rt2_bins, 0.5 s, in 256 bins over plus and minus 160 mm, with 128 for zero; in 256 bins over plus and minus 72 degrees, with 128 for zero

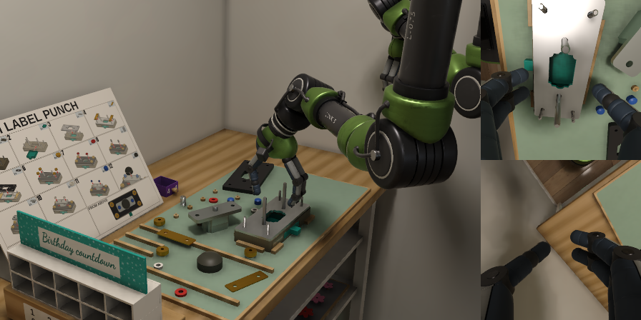R 293 -440 244, 0 -1 -100, 51 86 -1, 23, tips 0 -21 146, 12 19 147, -12 20 147. L 415 -12 94, -2 0 -100, 100 0 -2, 72, tips 0 45 145, 12 -44 147, -12 -44 147. Base. Camera -110 1019 630, 48 -80 -37, -85 -52 2

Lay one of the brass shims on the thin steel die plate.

0 128 128 128 128 128 128 208 128 128 128 128 128 128 128 128 128 151 152 155 128 128 127 110 128 128 128 128 128 128 128 128 128 128 128 128
